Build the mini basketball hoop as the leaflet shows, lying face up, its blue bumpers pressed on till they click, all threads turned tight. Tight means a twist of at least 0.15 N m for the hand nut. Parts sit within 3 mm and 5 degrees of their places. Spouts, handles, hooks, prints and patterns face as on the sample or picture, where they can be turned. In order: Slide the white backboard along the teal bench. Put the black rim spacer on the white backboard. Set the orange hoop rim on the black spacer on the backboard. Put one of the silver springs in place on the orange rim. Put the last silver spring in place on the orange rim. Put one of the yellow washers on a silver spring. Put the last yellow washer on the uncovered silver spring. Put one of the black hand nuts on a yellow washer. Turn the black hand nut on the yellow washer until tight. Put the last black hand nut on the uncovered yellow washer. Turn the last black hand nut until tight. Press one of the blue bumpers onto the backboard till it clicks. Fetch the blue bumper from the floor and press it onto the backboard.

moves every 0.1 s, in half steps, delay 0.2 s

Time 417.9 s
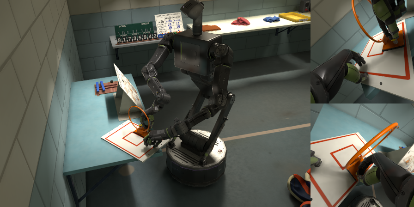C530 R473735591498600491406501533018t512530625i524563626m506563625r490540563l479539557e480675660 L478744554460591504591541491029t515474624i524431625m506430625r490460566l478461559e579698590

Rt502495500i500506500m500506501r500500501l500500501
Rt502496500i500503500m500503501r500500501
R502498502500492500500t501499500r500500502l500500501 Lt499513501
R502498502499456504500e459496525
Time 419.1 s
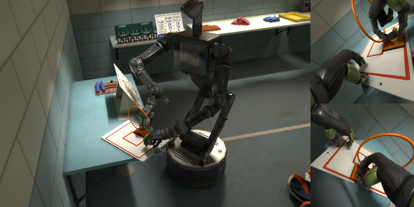C530 R472735591497600491437491423029t515525625i524569626m506569625r490540566l478539559e457668679 L478744554460591504591541491030t515475624i524431625m506430625r490460566l478461559e579698590

R498496500500478500500t500506500i500494500m500495500
R500500500499538496500t500505500i500499500m500495500
R500500500497586491500t500500499m500495500e532542469
R500498500498608489500t501502499i499497499m500499499
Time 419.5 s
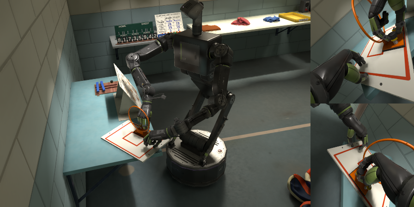C530 R472735591498600491462491408019t515530625i524564626m506564626r490540566l478539559e452664684 L478744554460591504591540491030t515475624i524431625m506430625r490460566l478461559e579698590

R502498498498612489500t501508498i499493498m500496498r500500499e560536438
R504498499497612491500t502516496i498491498m500494497r500500497l501500497
R502498500497612491500t503519494i498490497m500492496
R500498498498614489500r500500497e588518430
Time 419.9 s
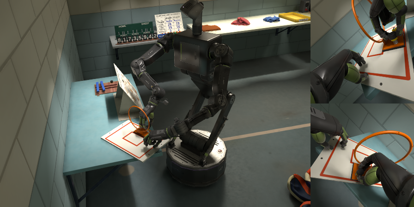C530 R472735591499600491411494455018t514531624i524563625m506563625r490540566l478539559e460671676 L478744554460591504591540491030t515475624i524431625m506430625r490460566l478461559e579698590

R497498495500606490500t503514496i499493498m500494498
R498496498499570494500t501505499i500498500m500499500r500500501l500500501 Lt500513501
R498496500500524500500t501499500i500502500m500502501
R500498502501466504500t501497500i500504500m500504500
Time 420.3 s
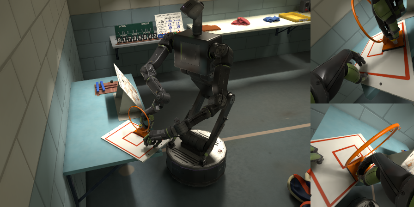C530 R473735591499600491404502529016t512531624i524562625m506562625r490540562l479539556e477675662 L478744554460591504591541491029t514475624i524431625m506430625r490460566l478461559e579698590

R501498504501418508500t501495500i500506500m500505500e428494548
R501498506500394510500t502495500i500505500m500506500r500500501l500500501
R499498504502390511500m500503500r500500502l500500502
R500500502503390509500t502499500i500501500e428470564
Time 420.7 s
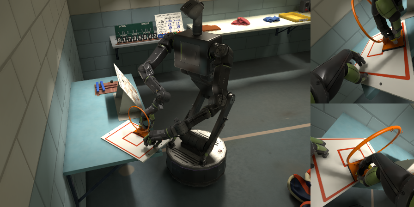C530 R473735591498600491400497495025t513527624i524567626m506566625r490540564l479539557e473675665 L478744554460591504591541491029t515475624i524431625m506430625r490460566l478461559e579698590

R500498500503390509500
R500498500503390509500e445460555
R498498500501398508500t501506500i500494500m500495500
R496496499499432506500
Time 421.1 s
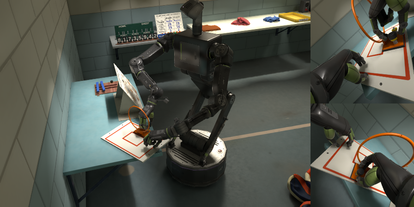C530 R472735591498600492436492423029t515525624i524569626m506569625r490540566l479539559e457669679 L478744554460591504591541491030t515475624i524431625m506430625r490460566l478461559e579698590

R498496500498476502500t500505500i500494500m500495500
R500498500499536496500t500504500i500499500m500495500e510512488
R502500500499586492500t500504500m500501500
R502498500498608489500t500502499i499495499m500499499e548542450
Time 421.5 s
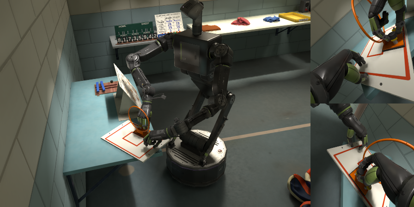C530 R472735591498600491462491408019t515530625i524565626m506564626r490540566l479539559e452664684 L478744554460591504591540491030t515476624i524431625m506430625r490460566l478461559e579698590

R502498500498612489500t501509497i499492498m500496498r500501498l500500499
R502498498497612491500t503514495i498489497m500491497r500500497l500500497
R502500500497612491500t503517495i498490497l501500497e579528431
R500498498498614489500t504517495i498490497r500500497 Lt500512501
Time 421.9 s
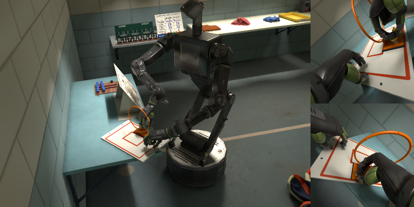C530 R472735591498600491407495464017t514531624i524563626m506563625r490540564l479539558e464673673 L478744554460591504591540491030t515475624i524431625m506430625r490460566l478461559e579698590

R499498496498606489500t503513496i499493498m500495498
R498498498499570494500t501505499i500498500m500499500r500501500l499500500e561494452
R498498500500526498500t501499500i500502500m500502500r500500502l499500501
R500498502501466504500t501497500i500504500m500504500
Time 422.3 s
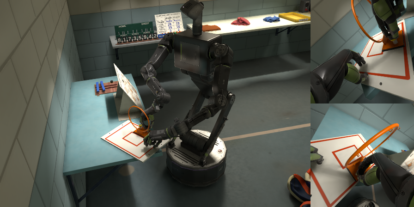C530 R473735591499600491404501529016t513531624i524562626m506562625r491540562l479539556e477676662 L478744554460591504591541491029t515475624i524431625m506430625r490460566l478461559e579698590

R501498504501416508500t501496500i500506500m500505500e428492548 Lt501512502
R501498506503394509500
R499498504503392509500t501498500i500504500l500500501e419474565
R500500502502390511500t501499500i500501500r500500501
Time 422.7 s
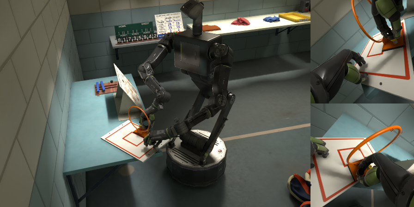C530 R473735591498600491400497494025t513527624i524567626m506567625r491540564l478539557e473674665 L478744554460591504591541491029t515475624i524431625m506430625r490460566l478461559e579698590

R500498502502390511500t501499500r500500502l501500502e434464563
R500498500501390508500t501499500m500501500
R498498500501398506500t501505500i499493499m500496500e458456543
R498496500499432506500l500500501
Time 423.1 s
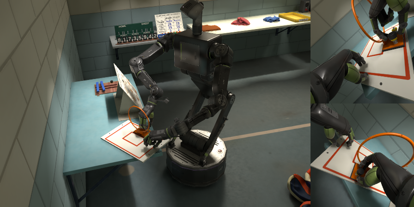C530 R472735591497600491445491417028t514526624i524569626m506568625r491540565l479539559e454666681 L478744554460591504591541491029t515475624i524431625m506430625r490460566l478461559e579698590

R498496498498478502500i499494500m500496500
R500500500499536496500t500504500i500501500
R500498500499586492500t500500499i500499500e530536469
R502498500498608489500t501506498i499496499m500497499r499500499l500500499
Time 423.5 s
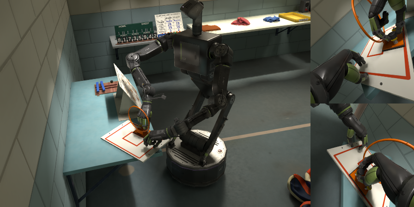C530 R472735590497600491462490408020t515530624i524564626m506564625r491540566l479539560e452664684 L478744554460591504591540491029t515475624i524431625m506430625r490460566l478461559e579698590

R502498498498610489500t502512496i499492497m500494497r499500497l500500497e560538439
R502500500498612489500t502516495i499491497m500492497l501500497
R502498500498612489500r500500497e577526432
R500496500497612491500r500500497l501501498
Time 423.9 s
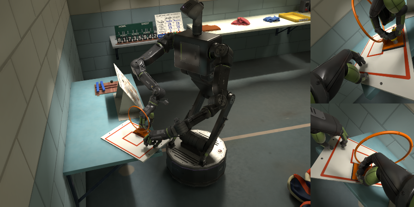C530 R472735591499600491407495464016t515532623i524563625m506563624r490540563l479539557e464672673 L478744554460591504591540491029t516475624i524431625m506430625r490460566l478461559e579698590

R498496498499606492500t502511497i499494498m500495498r500500498l500500498 Lt499512501
R498498500499570494500t501504499i500499500m500498500r500500501l500499500
R500498500500522498500t501499500i500502500m500501500l500499501 Lt499513501
R500496502499464504500t501497500i500504500m500503500e469496517
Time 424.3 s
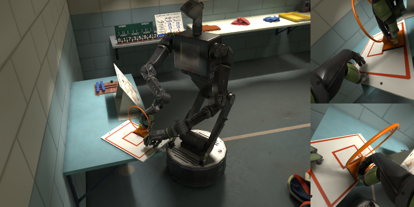C530 R473735591498600491405501530016t514532624i524562625m506563624r490540561l479540555e477675662 L478744554460591504591541491029t516475624i524431625m506430625r490460566l478461559e579698590

R501498504501416508500m500503500
R501500506503394509500e414484562 Lt499513502
R499500504503390509500i500501500m500501500
R500498502502390511500t500499500i500501500m500501500r500500501l500500501e428470564
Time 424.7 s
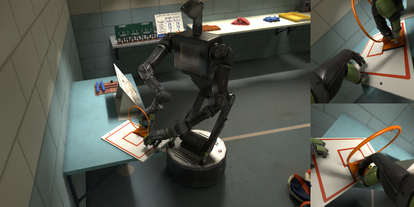C530 R473735591498600491401497485023t515529624i524566625m506566625r490540563l479539557e468673669 L478744554460591504591541491029t515475624i524431625m506430625r490460566l478461559e579698590

R500498500502390511500t500498500i500502500m500501500r500500502l500500502
R498498500503390509500t500497500m500501500e445458555 Lt499513501
R498498502503396509500t500503501i499497501m500496501r500500502l501500502
R498496500499430506500t500503501i499497501
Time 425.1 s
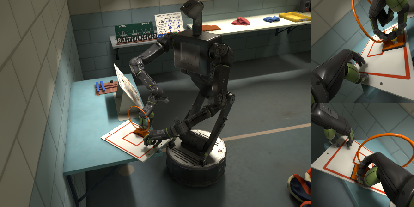C530 R472735591497600492444492417026t515527624i524568625m506568625r490540564l478539558e455666681 L478744554460591504591541491029t515475624i524431625m506430625r490460566l478461559e579698590

R498498498498476502500i500496500m500496500
R500498498499536496500t500505500i500494500m500499500e510516490
R502498500498586489500t500501500i500494500
R502498500498608489500t501503499i500499500m500498499e547542452
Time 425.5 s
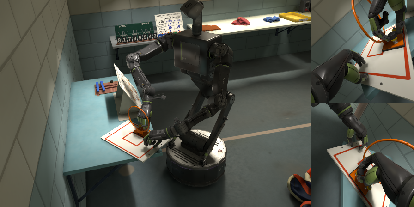C530 R472735590497600491462491408020t515529625i524564626m506564626r490540566l479539559e452664684 L478744554460591504591541491030t515476624i524431625m506430625r490460566l478461559e579698590

R500500500498612489500t501509497i499497498m500493497r500501499l500500499
R502500500497614491500t502515495i498494497m499490496r500500497l500500497e571532433
R502498502497612491500t502517494i498493497l501500497
R500498500500612490500t502516495r500500497
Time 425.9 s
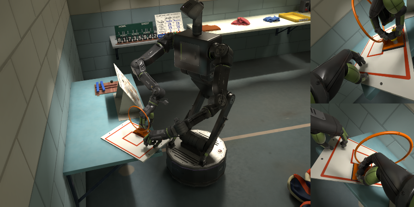C530 R472735591499600490411495455017t515531624i524563625m507563625r490540565l479539559e460671676 L478744554460591504591541491030t516475624i524431625m506430625r490460566l478461559e579698590

R498496498500604490500t501512497i499494499m500494498l501500499e587506434
R500496500499568494500t500504499i500498500m500498500r500500501l499500500
R500498500498530498500t500499500i500502500m500502500l499500501 Lt498512501
R500498502500508500500t500497500i500504500m500504500 Lt498512502
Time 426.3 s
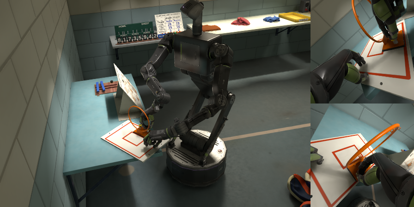C530 R473735591499600491406502533017t515531624i523562625m506563625r490540562l479539556e480675660 L478744554460591504591541491029t516475624i524431625m506430625r490460566l478461559e579698590

Rt500496500i500505500m500505500
R500498502500500500500 Lt498512502
Rr500500501l501500501
R498498500500492500500t501498500i500501500r500500502 Lt498513501
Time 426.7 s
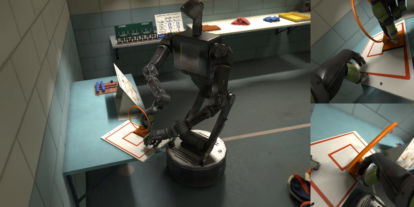C530 R473735591498600491407502537024t515528624i524567625m506567625r490540564l478539557e481675659 L478744554460591504591541491029t515475624i524431625m506430625r490460566l478461559e579698590

R500498502501454504500m501500500l501500502
R499500504501414508500e425496554
R499500508502394511500t500499500l500500501
R499498506502390511500e417476566 Lt498514501
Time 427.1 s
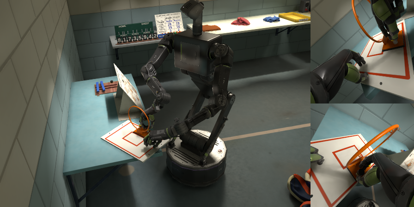C530 R473735590498600491401500515028t515526624i524568625m506568625r490540565l479539559e478675662 L478744554460591504591541491029t515474624i524431625m506430625r490460566l478461559e579698590

R502500502503390509500
R500498500503390509500e436468564
R498498500503390509500e445460555
R498498500501398508500t500505500i500495500m500495500
